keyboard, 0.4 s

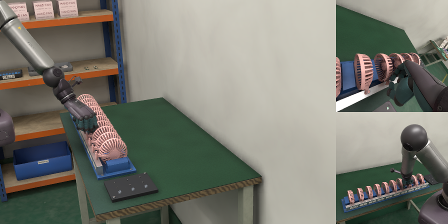R -327 559 1433, -3 100 4, 89 5 -45, 0, tips 17 36 106, 19 53 108, 7 44 67, -10 42 59, -21 41 54. Base. Camera 1408, -2 32 95, 100 5 0

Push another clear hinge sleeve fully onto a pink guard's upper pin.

> f3
